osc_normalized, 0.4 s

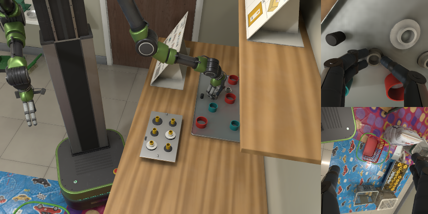R 173 -220 933, 34 0 -94, 94 0 34, 126, tips 0 -75 146, 12 74 147, -12 74 147. L 198 720 844, 0 0 -100, -25 97 0, 21, tips 0 20 145, 12 -19 147, -12 -19 147. Base. Camera 1271 18 2012, -66 23 -72, 31 95 3

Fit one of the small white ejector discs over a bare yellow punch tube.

[0.000, 0.000, 0.000, 0.000, 0.000, 0.000, -1.00, 0.000, 0.000, 0.000, 0.000, 0.000, 0.000, 0.000, 0.000, 0.000, 0.003, -0.001, 0.116, 0.000, 0.000, 0.000, 0.90, 0.000, 0.000, 0.000, 0.000, 0.007, -0.001, 0.000, 0.008, -0.002, 0.000, 0.000, 0.000]
